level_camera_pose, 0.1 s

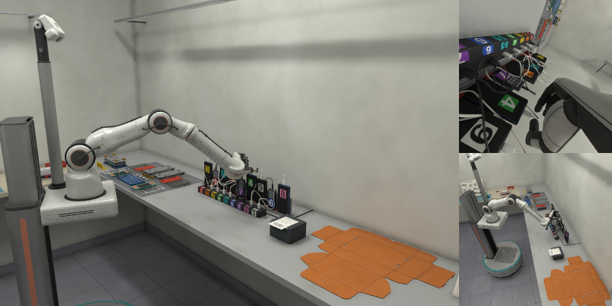R 119 561 1940, 74 21 64, -66 1 75, 8, tips 24 46 154, 25 88 157, 9 62 105, -14 57 93, -30 55 85. Base. Camera 1538, 0 24 97, 100 1 0
R530640735574521564434501575008t500500500i500500500m500500500r500500500l500500500 B500500500

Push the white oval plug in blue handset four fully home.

R528639734574521564434501575008i499500500
